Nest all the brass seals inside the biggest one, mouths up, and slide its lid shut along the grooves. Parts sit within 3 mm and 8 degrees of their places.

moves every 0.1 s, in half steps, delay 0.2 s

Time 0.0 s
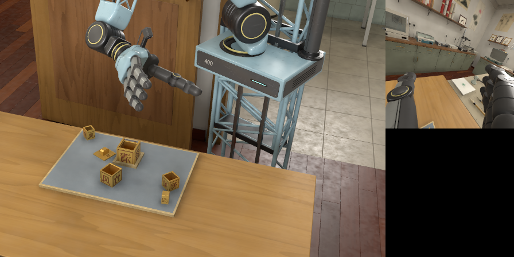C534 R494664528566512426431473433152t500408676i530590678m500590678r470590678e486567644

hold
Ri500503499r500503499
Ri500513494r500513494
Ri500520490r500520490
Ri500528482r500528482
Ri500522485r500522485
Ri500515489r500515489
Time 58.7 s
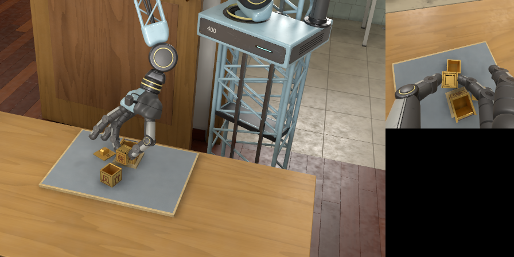C534 R463725551468584456416496553030t500472675i530595676m500525677r470596676e456568635

hold
hold
R500498500
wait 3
R496498495
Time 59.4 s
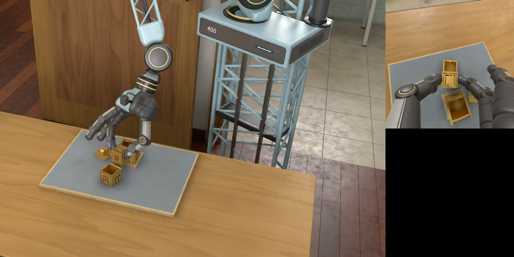C534 R461725552468584456416495554030t500472675i530594676m500525677r470595676e456569635

R488498486
R478500473
R471500463
R476502469
R486502482
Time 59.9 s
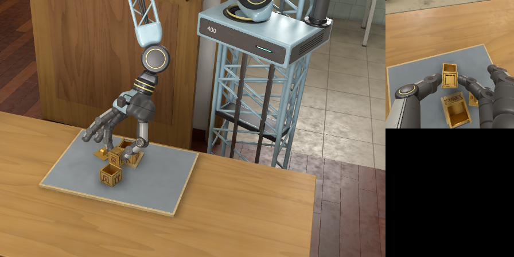C534 R458726547468584456416495554030t500472675i530594676m500525677r470595676e457569632

R495502494497500500500
R498504499
R499506502
R502506501
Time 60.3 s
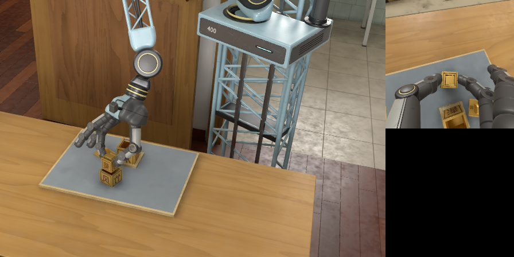C534 R455727544468584456416496554030t500472675i530594676m500525677r470595676e456571632

R502506501
R502508501
R500510500e490516500
R500512500e488518499
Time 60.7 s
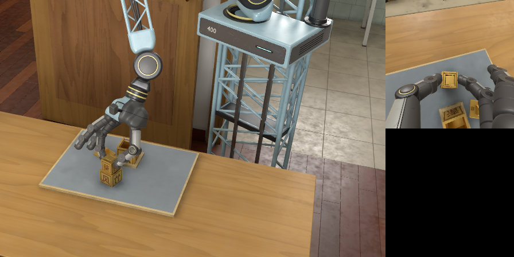C534 R455729544468583455416496554030t500472675i530594676m500525677r470595676e454573631

R500512500e491516498
R500514500
hold
hold
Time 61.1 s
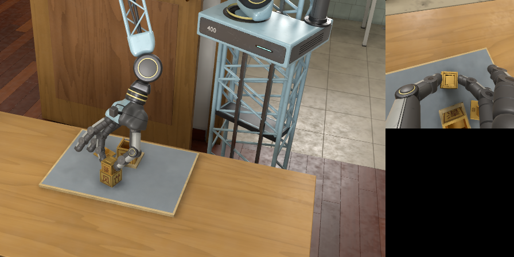C534 R455731544467583455416496554030t500472675i530594676m500525677r470595676e452576631

hold
Rt500518494m500473490
R500500500t500506498m500490497
Rt500499500m500500501
Rm500501500
Rt500499500
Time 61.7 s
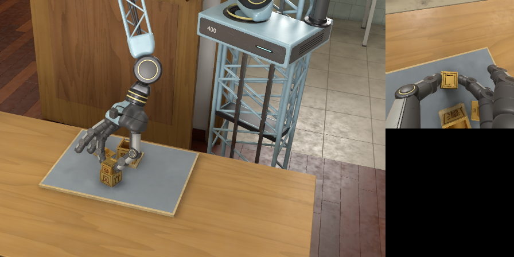C534 R455731544468583455416496554033t500471675i530594676m500527678r470595676e452576631

R500500500m500500499
R500490500499500494500t500497500m500502500
R499480502499500492500t500493500i500510495m500507500r500510495
R496472502t500490500i500519490m500510500r500517491
R495472504i500523486m500508500r500517490
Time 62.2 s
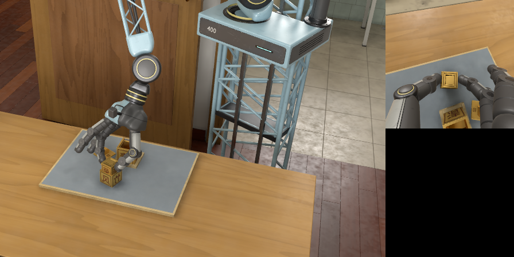C534 R455729544471584455416499554041t500467675i530599675m500531678r470599674e453574633

R488476506r500516489
R480484513i500511492r500514489
R472492517498500499500i500508493
R470498517i500506495r500507494
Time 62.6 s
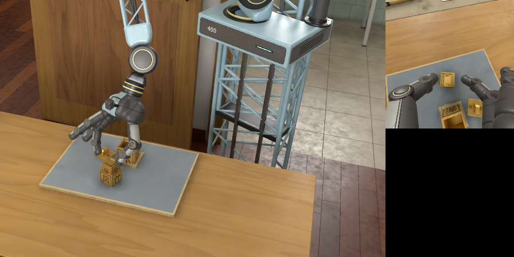C534 R453725545471584455416499554054t500460675i530618663m500537678r470617663e456568636

R475504516r500504497
R482506511i500502498
R491510506
R496510502
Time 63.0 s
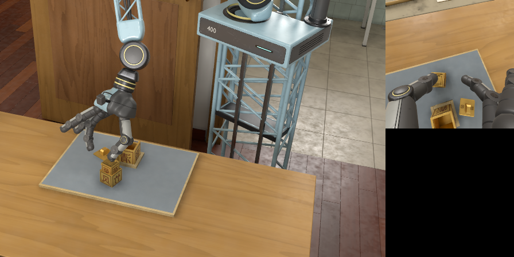C534 R447725548471584454416500554054t500460675i530624658m500538678r470625657e454569640

R500514500
R500518500
R502522501
R499524502t500501501
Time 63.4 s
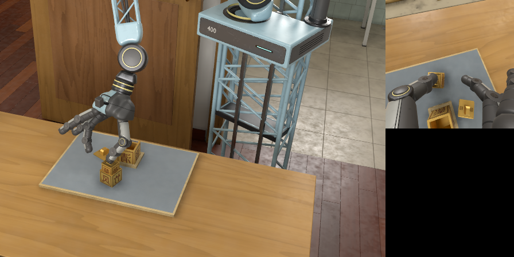C534 R447728548471584454416500554055t500459675i530624657m500538678r470625657e452572640

R500524500
R500524500t500502501
R500524500
R500522500
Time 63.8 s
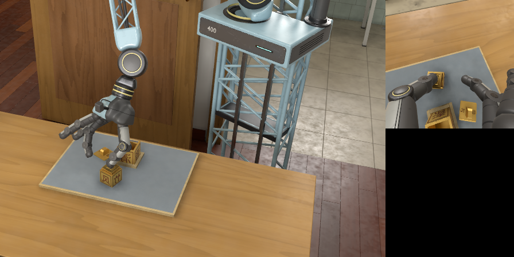C534 R447732548472584454416501554054t500460676i530624657m500538678r470625657e449576640

R500516500
hold
hold
R498506499t500499501
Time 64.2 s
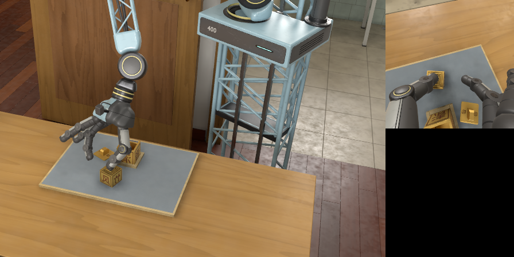C534 R447733549472584453416502554053t500462676i530624657m500538678r470625657e448578641

R500498497505500504500
R506494495505498506500t500499501
R515492494506498509500
R523492490t500499500
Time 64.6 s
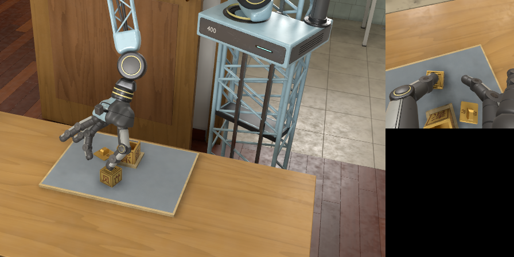C534 R448733548471584455415499553054t500460676i530624657m500538678r470625657e449577639

R532496484e512496471
R533502483t500500499e507504475
R528508486502500501500e503510477
R516518492
